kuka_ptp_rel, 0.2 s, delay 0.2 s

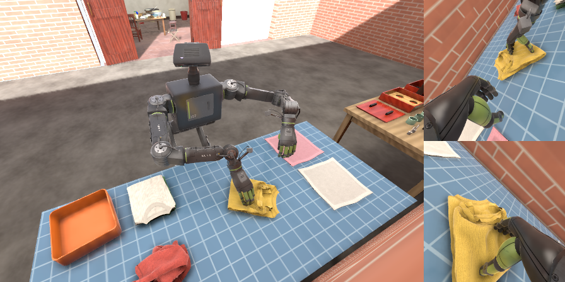R joints 81 16 -86 86 47 -74 67, 572 12 803, 1 1 -100, 99 12 1, 90, tips 15 -6 125, 21 99 125, 4 100 126, -12 99 121, -27 97 106. L joints 67 62 -50 107 81 -75 7, 496 266 902, 0 1 -100, -84 54 0, 35, tips 15 -22 125, 21 -72 126, 4 -72 126, -12 -73 121, -28 -74 109. Torso joints 282. Base. Camera 964 -346 1607, -66 32 -68, 43 90 0

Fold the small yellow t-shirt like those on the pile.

R: PTP_REL {A1 -0.02, A2 -0.05, A3 0.00, A4 0.01, A5 -0.04, A6 -0.03, A7 0.05}
R: GRIP(89.6)
R: SET_thumb({thumb_x -1.1, thumb_y -0.8, thumb_z -0.2})
R: SET_index({index_x 1.0, index_y 0.4, index_z -0.1})
L: GRIP(35.4)
